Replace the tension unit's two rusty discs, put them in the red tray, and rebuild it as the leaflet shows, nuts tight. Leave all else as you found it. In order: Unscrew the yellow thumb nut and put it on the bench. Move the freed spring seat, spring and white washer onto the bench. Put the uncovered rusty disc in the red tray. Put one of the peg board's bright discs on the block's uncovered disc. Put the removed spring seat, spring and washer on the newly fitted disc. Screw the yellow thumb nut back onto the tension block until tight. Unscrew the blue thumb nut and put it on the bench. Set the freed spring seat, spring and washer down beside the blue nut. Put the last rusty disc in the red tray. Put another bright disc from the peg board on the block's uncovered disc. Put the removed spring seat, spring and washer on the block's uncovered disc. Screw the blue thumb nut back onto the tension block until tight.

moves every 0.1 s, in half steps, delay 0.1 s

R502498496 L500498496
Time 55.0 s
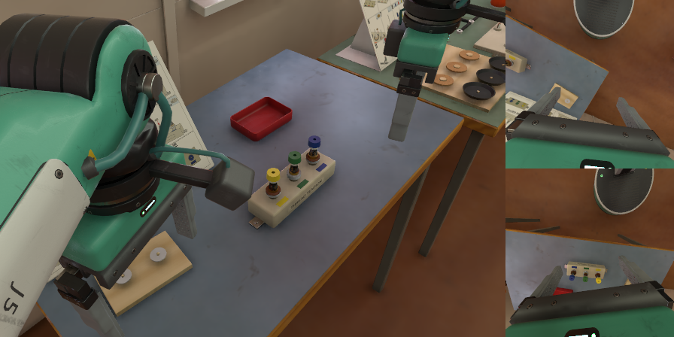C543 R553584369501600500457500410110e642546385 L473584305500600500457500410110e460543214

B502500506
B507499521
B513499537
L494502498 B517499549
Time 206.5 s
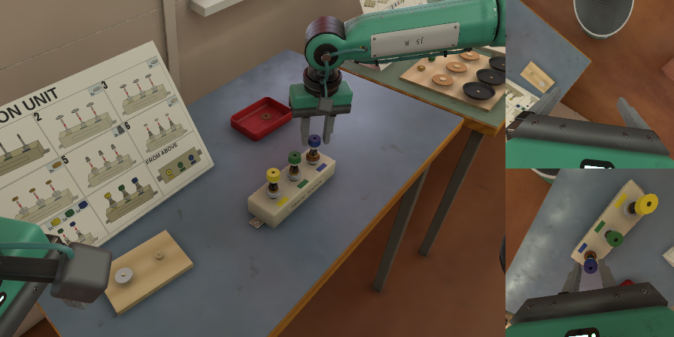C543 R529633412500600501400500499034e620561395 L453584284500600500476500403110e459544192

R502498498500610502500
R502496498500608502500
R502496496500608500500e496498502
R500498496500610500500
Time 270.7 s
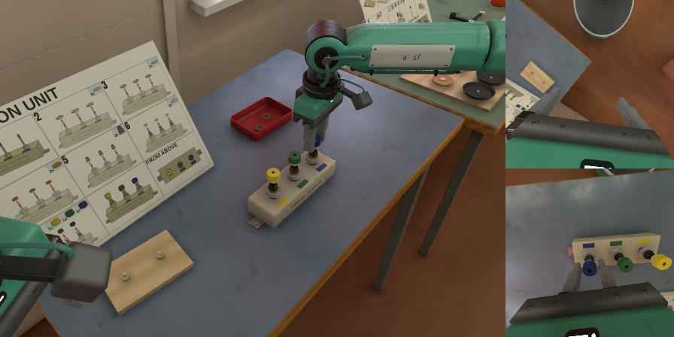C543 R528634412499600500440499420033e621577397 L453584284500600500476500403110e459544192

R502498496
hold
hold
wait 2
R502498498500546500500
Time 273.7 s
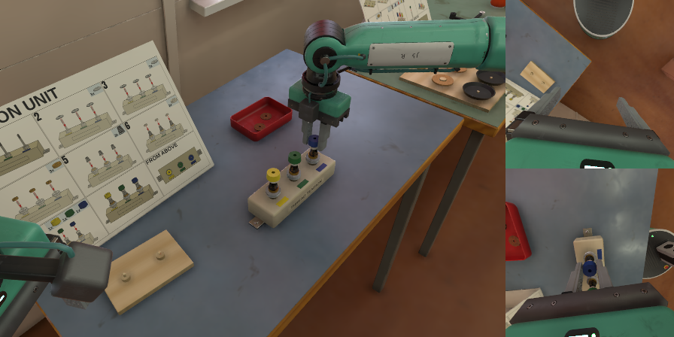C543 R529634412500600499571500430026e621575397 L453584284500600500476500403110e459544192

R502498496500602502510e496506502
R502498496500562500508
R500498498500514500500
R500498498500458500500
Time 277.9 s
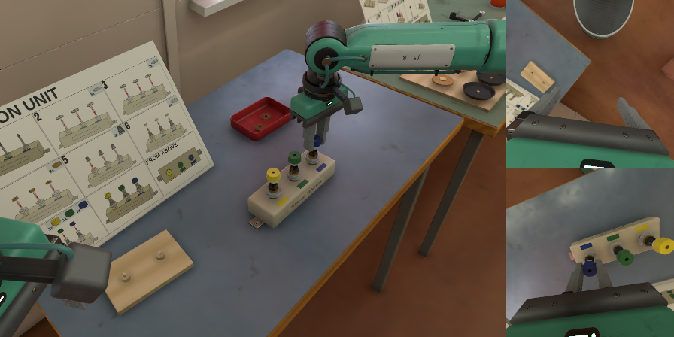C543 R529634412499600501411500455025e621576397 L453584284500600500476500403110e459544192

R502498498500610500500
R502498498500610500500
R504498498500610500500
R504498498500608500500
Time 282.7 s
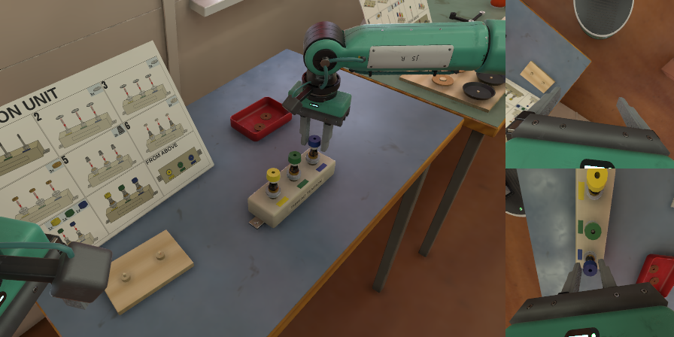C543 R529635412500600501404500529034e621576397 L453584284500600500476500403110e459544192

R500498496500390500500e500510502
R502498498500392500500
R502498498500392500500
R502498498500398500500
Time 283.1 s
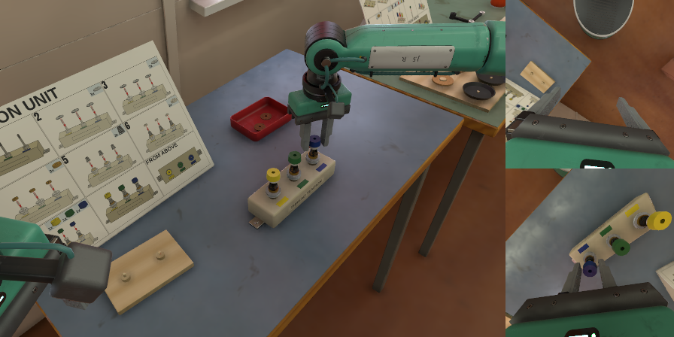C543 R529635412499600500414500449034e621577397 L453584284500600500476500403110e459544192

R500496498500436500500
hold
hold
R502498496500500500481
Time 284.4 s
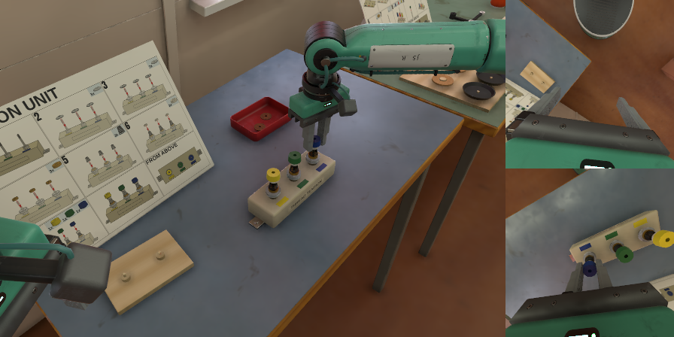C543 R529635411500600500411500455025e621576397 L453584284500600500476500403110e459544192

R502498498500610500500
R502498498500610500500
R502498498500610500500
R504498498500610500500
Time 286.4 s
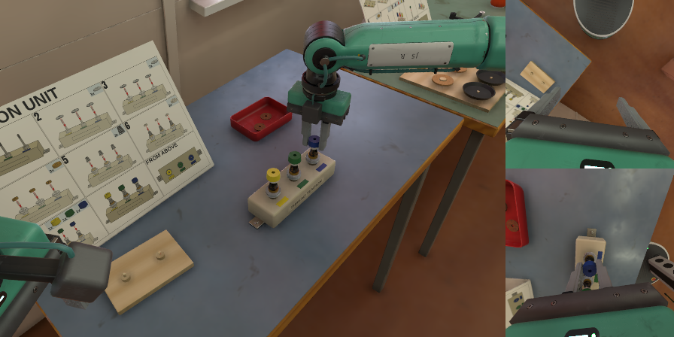C543 R529635412500600499584500446024e621575397 L453584284500600500476500403110e459544192

R502498494500610500500
R502498496500602500510
R502498496500562500509
R500498496500520500500
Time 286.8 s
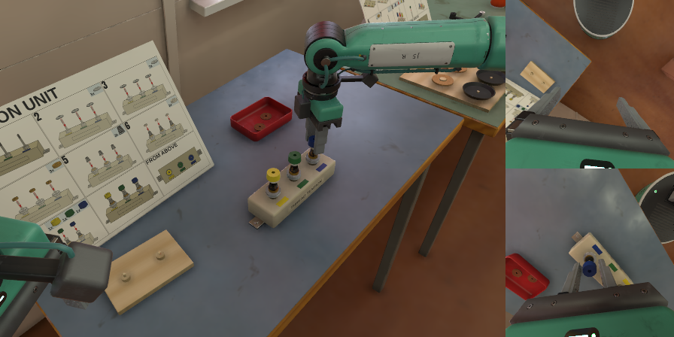C543 R529635411500600500521500402033e621574397 L453584284500600500476500403110e459544192

R500498498
R502498498500492500500
R502498498500454500500
R502498498500412500500e500508502
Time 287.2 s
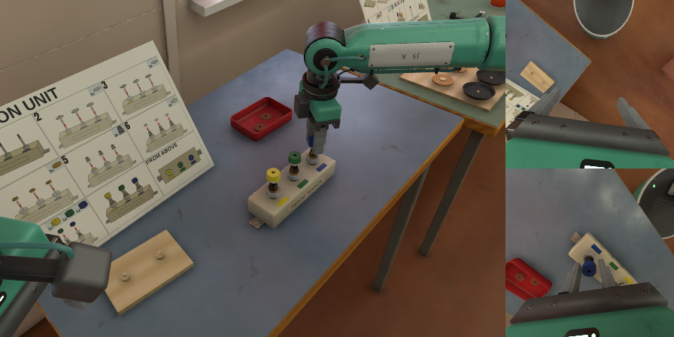C543 R529635411500600499527499404033e621574397 L453584284500600500476500403110e459544192

R502496498500394500500
R500496498500392502500
R500498496500392500500
R502498496502390500500e494510504
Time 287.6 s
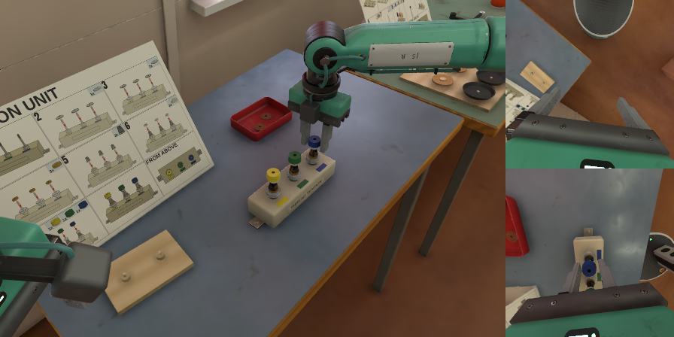C543 R529635411500600499592499461033e621575397 L453584284500600500476500403110e459544192

R502498498502390500500
R502496498500390500500
R502498498500392500500
R500498498500392500500
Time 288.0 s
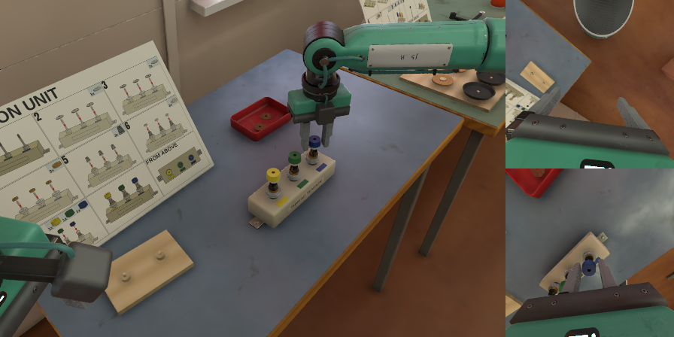C543 R529635411501600499594499533033e621576398 L453584284500600500476500403110e459544192

R500498498500392500500
R502498498500390500500e498506502
R502496498500390500500
R502496496500390500500
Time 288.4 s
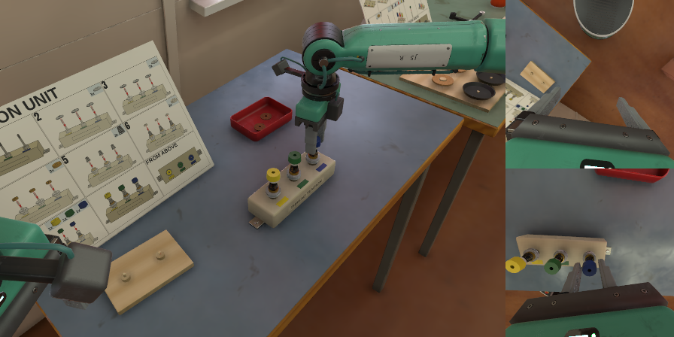C543 R529635412501600500529500596033e620576398 L453584284500600500476500403110e459544192

R502498496500390500500
R500498498500392500500e500508502
R500498498500390500500
R500498498500390500500
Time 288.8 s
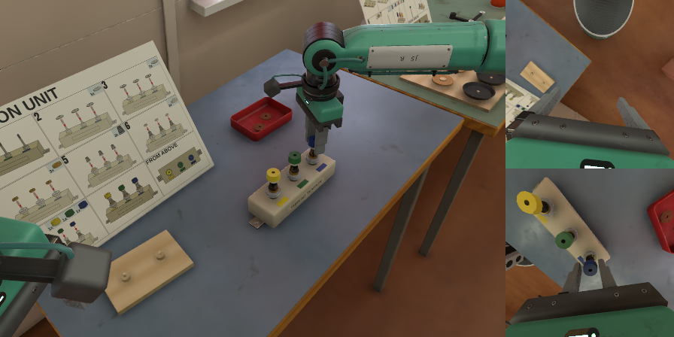C543 R529635411501600501458500591033e621576398 L453584284500600500476500403110e459544192

R502498498500392500500
R502496498500392500500
R502496498500390500500e502504500
R500498498500390500500
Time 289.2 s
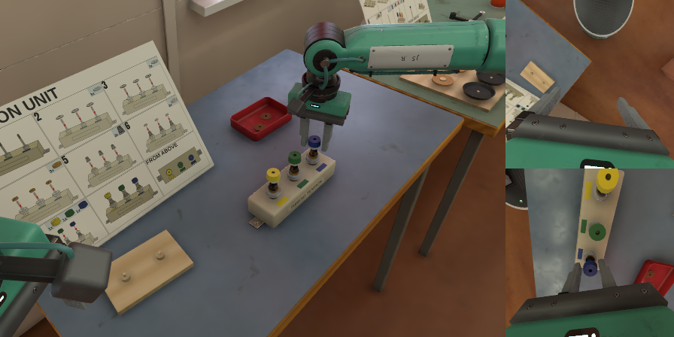C543 R529635412500600501404500529033e621576397 L453584284500600500476500403110e459544192

R500498498500392500500
R500496498500392500500e498504502
R502496496500390500500
R502498496500398500500
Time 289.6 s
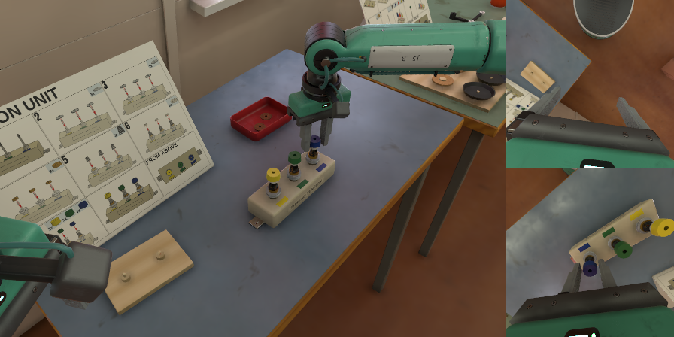C543 R529635412499600500414500449033e621577397 L453584284500600500476500403110e459544192

R502498498500438500500
R500498498500480500500
hold
R502498498500500500481
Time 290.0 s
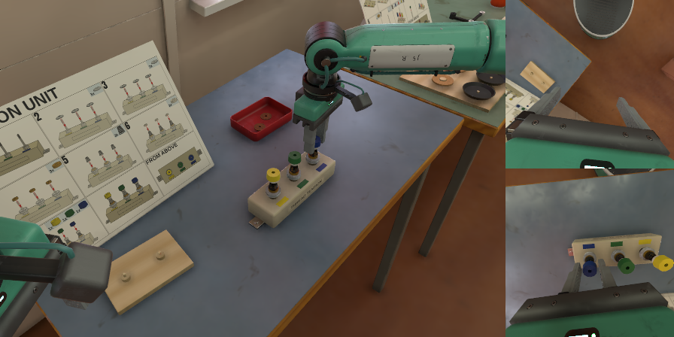C543 R529635412499600500440499420033e621576397 L453584284500600500476500403110e459544192

hold
hold
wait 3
R502496498500546500500e498504502
R502496498500592500500
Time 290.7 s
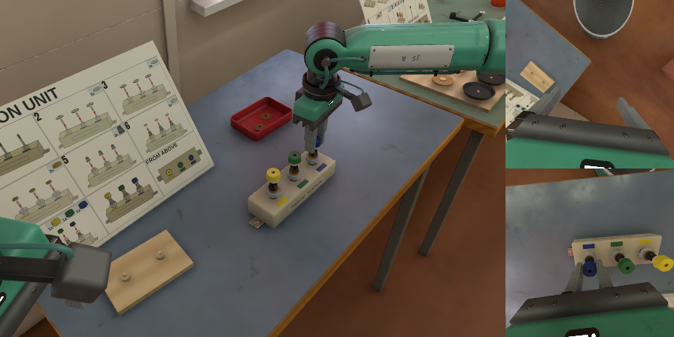C543 R529635412499600500440500420025e621576397 L453584284500600500476500403110e459544192

R502496498500606500500
R502496498500606500500e498502502
R502496498500606500500
R502496498500606500500
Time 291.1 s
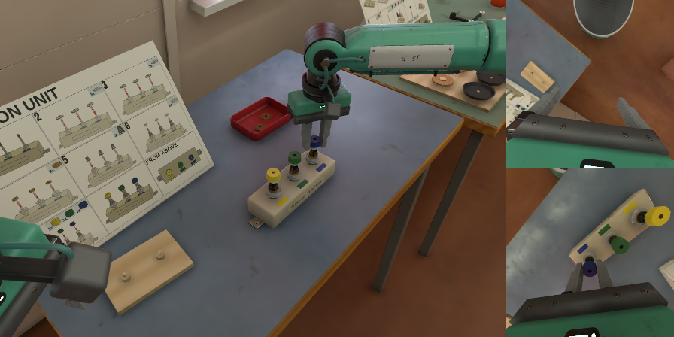C543 R528635412500600500402500483025e621577397 L453584284500600500476500403110e459544192

R504496498500608500500e498504502
R504496498500606500500
R504496498500606500500
R504496498500608500500
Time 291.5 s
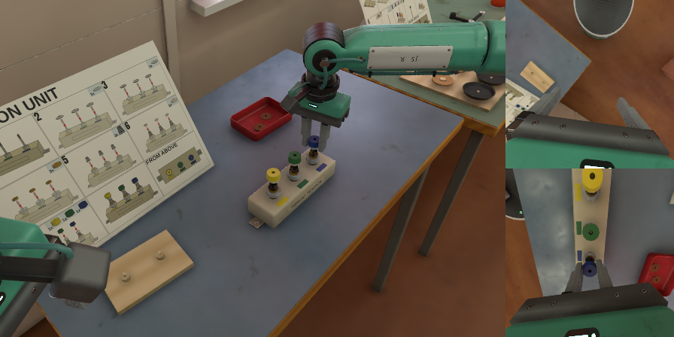C543 R528635412500600500426500567025e621576398 L453584284500600500476500403110e459544192

R504496496500608500500
R504496496500606500500e498504502
R504496496500608500500
R504496496500606500500
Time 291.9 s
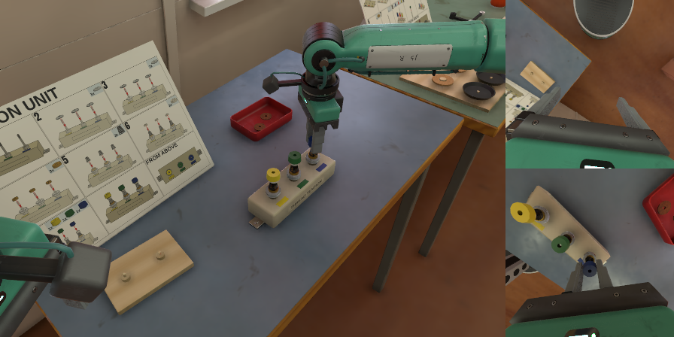C543 R528635412500600500489500599025e621576398 L453584284500600500476500403110e459544192

R504496496500606500500
R504496496500608500500e498506502
R504496496498608500500
R504496494498606500500
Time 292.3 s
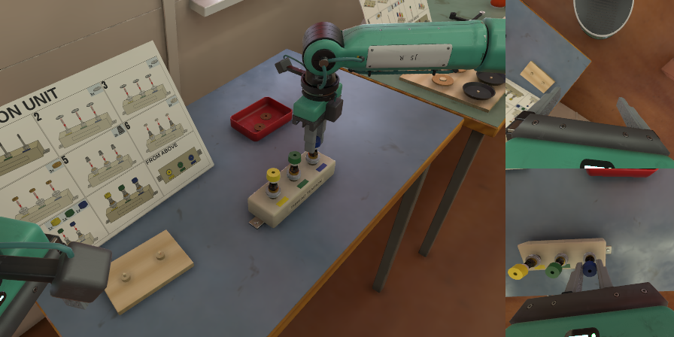C543 R528635412500600500565500576026e621576398 L453584284500600500476500403110e459544192

R504496494498606500500
R504496494498608500500
R504496494500606500500
R502496494500598500510e498504502
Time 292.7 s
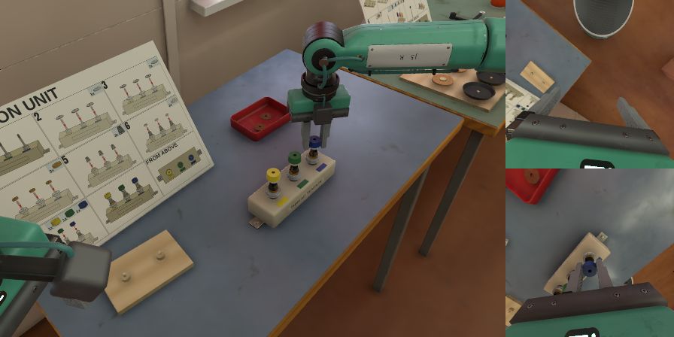C543 R528635412500600499600500504026e621575397 L453584284500600500476500403110e459544192

R502496494498562500508
hold
R502498498500504500500
R500500500500494500500
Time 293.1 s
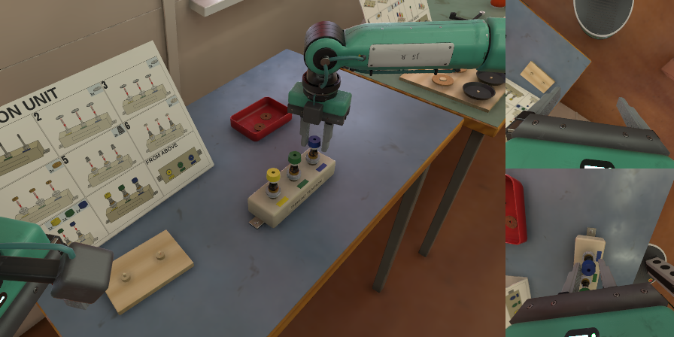C543 R529635411500600499591499458034e621576397 L453584284500600500476500403110e459544192

R500498498500462500500
R502498498502430500500
R502498498502416500500
R502496498500414500500
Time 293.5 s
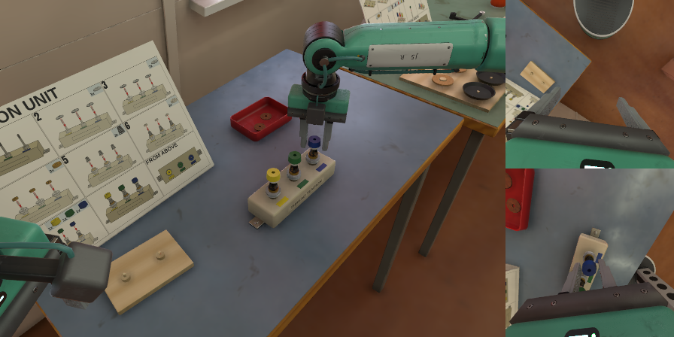C543 R529635411500600499599499484034e621575397 L453584284500600500476500403110e459544192

R502496498500414500500e498506502
R502498498500414500500
R500498496500412500500
R500498496500420500500
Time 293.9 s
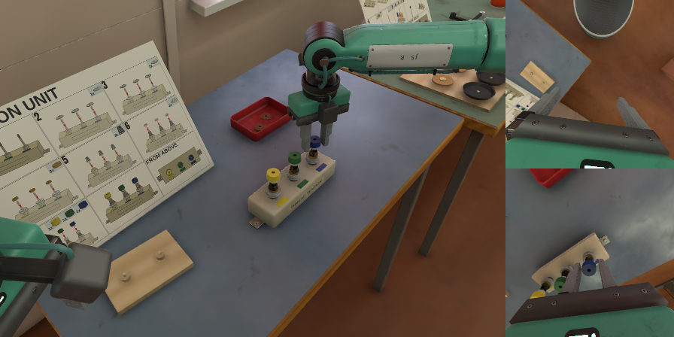C543 R529635412501600499588499548034e620576398 L453584284500600500476500403110e459544192

R502498498500450500500
hold
hold
R502496498500500500479
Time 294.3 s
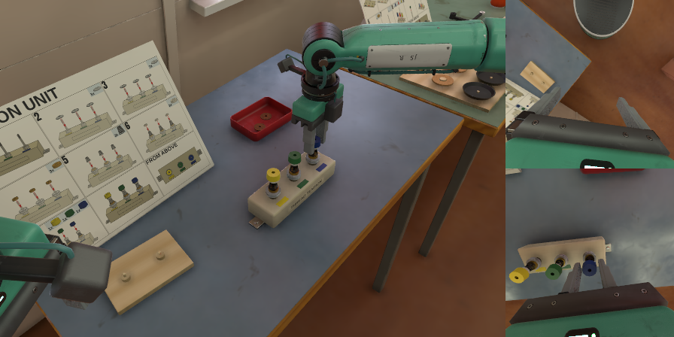C543 R529635412501600499563500578034e620576398 L453584284500600500476500403110e459544192

hold
hold
hold
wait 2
R500498498502540500500e500506502
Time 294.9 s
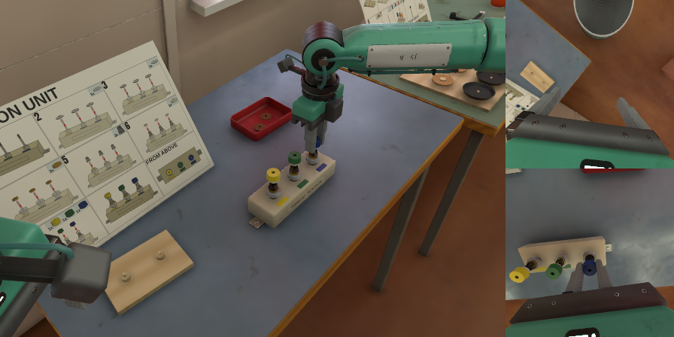C543 R529635411501600499562500578024e620576398 L453584284500600500476500403110e459544192

R500498498502578500500
R502498498500588500500
R502498498500588500500
R502498498500578500500
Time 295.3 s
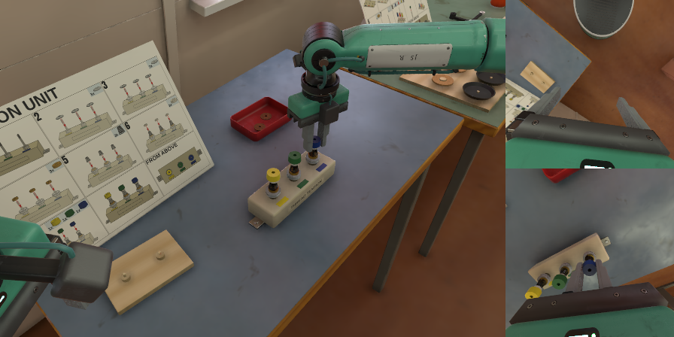C543 R529635411501600499590500543024e620576398 L453584284500600500476500403110e459544192

R502498498500566500500e498506502
R502498498500500500500
hold
hold
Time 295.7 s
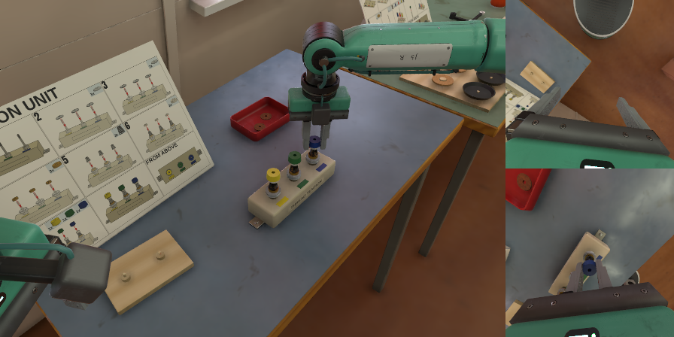C543 R529635411501600499600500509024e620576398 L453584284500600500476500403110e459544192

hold
hold
R502498498500498500521
hold
hold
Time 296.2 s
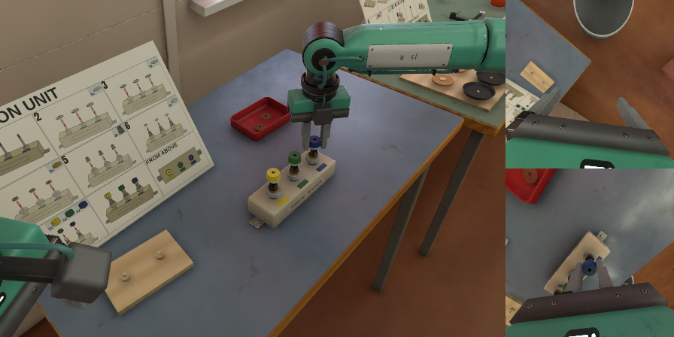C543 R529635411501600499599500513036e621576398 L453584284500600500476500403110e459544192

hold
hold
R500486496
R502470496500498500515
R504448494
